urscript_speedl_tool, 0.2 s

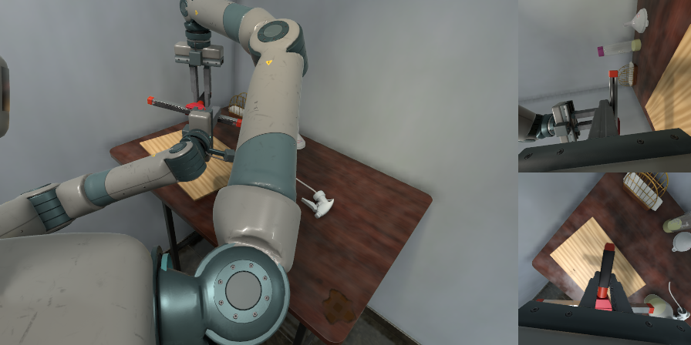R -151 376 849, 0 100 0, 99 0 -12, 23. L -99 367 768, 13 0 99, -2 100 1, 0. Base. Camera 565, 4 60 80, 100 -7 0

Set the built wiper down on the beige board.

speedl(in_tool([0.000, 0.000, 0.000, 0.00, 0.00, 0.00]), a=5) # right
rq_move(255) # right
speedl(in_tool([-0.105, 0.187, -0.003, 0.00, 0.00, 0.00]), a=5) # left
rq_move(254) # left
set_base([0.000, 0.000, 0.00])
